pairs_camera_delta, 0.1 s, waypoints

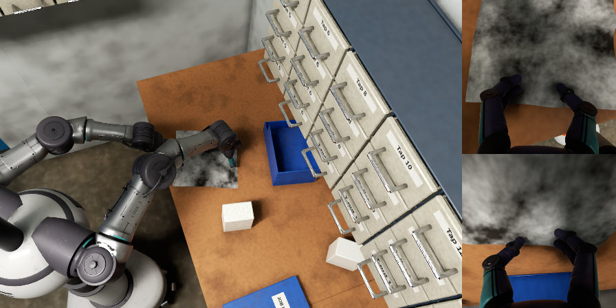R 2 11 1234, 16 37 91, -19 -90 40, 34, tips 0 -23 96, 8 23 96, -8 22 96. L -153 6 1229, 52 33 79, -2 93 -37, 41, tips 0 26 96, 8 -26 97, -8 -27 97. Camera 1983, 4 -44 -90

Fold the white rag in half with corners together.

R: position x=+0 y=+1 z=+2 rotation rx=+0.1 ry=-0.4 rz=-0.3 grip=-28 thumb thumb_x=+0 thumb_y=+16 thumb_z=-4 index index_x=+0 index_y=-14 index_z=-2 middle middle_x=+0 middle_y=-13 middle_z=-2 | L: position x=+0 y=+0 z=+3 rotation rx=+1.4 ry=-0.2 rz=+0.1 grip=-29 thumb thumb_x=+0 thumb_y=-17 thumb_z=-4 index index_x=+0 index_y=+14 index_z=-2 middle middle_x=+0 middle_y=+14 middle_z=-2
